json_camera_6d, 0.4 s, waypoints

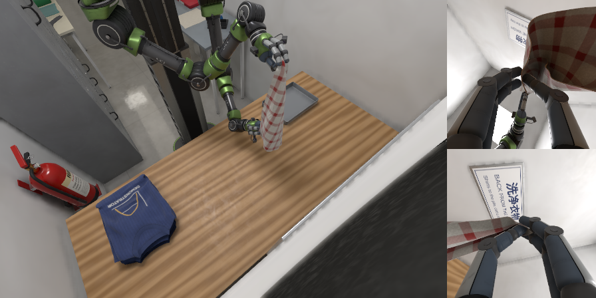R 174 -263 624, 31 69 -65, -14 -65 -75, 0, tips 0 0 142, 12 5 148, -12 2 148. L 158 -84 917, 6 26 -96, 98 -18 2, 0, tips 0 10 147, 12 -7 148, -12 -7 148. Base. Camera 1049, -8 -52 -85
{"right": {"position": [0.174, -0.263, 0.624], "rotation": [0.940, -0.324, 0.107, -0.137, -0.646, -0.751], "gripper": 0.000, "thumb": [0.000, 0.000, 0.142], "index": [0.012, 0.005, 0.148], "middle": [-0.012, 0.002, 0.148]}, "left": {"position": [0.158, -0.084, 0.917], "rotation": [0.172, 0.949, 0.263, 0.983, -0.182, 0.015], "gripper": 0.000, "thumb": [0.000, 0.010, 0.147], "index": [0.012, -0.007, 0.148], "middle": [-0.012, -0.007, 0.148]}, "base": [0.000, 0.000, 0.000]}

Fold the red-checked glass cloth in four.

{"right": {"position": [0.174, -0.263, 0.624], "rotation": [0.940, -0.323, 0.106, -0.137, -0.646, -0.751], "gripper": 0.001, "thumb": [0.000, 0.024, 0.127], "index": [0.012, -0.022, 0.132], "middle": [-0.012, -0.022, 0.133]}, "left": {"position": [0.158, -0.084, 0.917], "rotation": [0.172, 0.949, 0.263, 0.983, -0.182, 0.015], "gripper": 0.000, "thumb": [0.000, -0.024, 0.125], "index": [0.012, 0.020, 0.132], "middle": [-0.012, 0.019, 0.133]}, "base": [0.000, 0.000, -0.001]}
